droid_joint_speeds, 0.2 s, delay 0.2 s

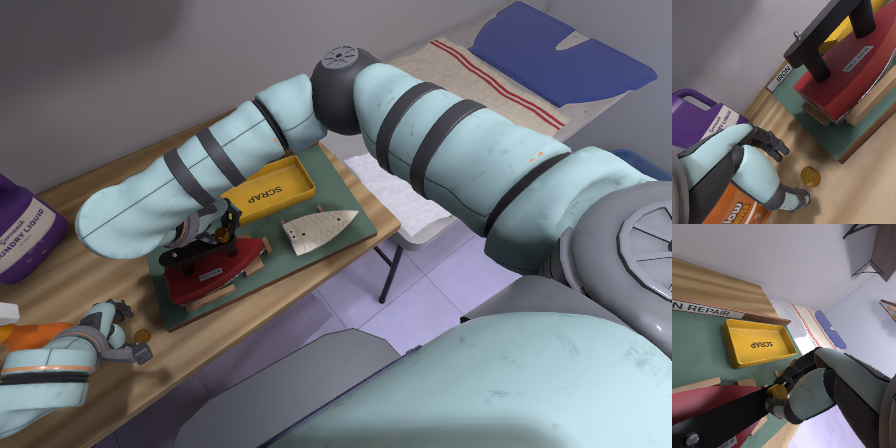R joints 85 15 -87 93 122 -144 -147, 408 -5 137, -1 0 -100, 47 -88 0, 15, tips 14 25 104, 18 53 105, 3 53 105. L joints 44 63 -81 130 35 -85 117, 359 199 46, -1 0 -100, -100 2 1, 48, tips 12 -9 104, 18 -69 105, 3 -70 105. Torso joints 306. Base. Camera 88 -32 620, 43 -27 -86, -49 -87 3

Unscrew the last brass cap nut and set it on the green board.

[0.00, 0.01, 0.00, 0.01, 0.00, 0.00, 0.00, 0.99, -0.006, -0.002, -0.001, 0.000, 0.000, 0.000, 0.000, 0.000, 0.000, 0.00, -0.01, 0.00, 0.00, 0.00, -0.01, 0.00, 0.40, 0.000, 0.000, 0.000, 0.000, 0.000, 0.000, 0.000, 0.000, 0.000, 0.000, 0.000, 0.000, 0.00]
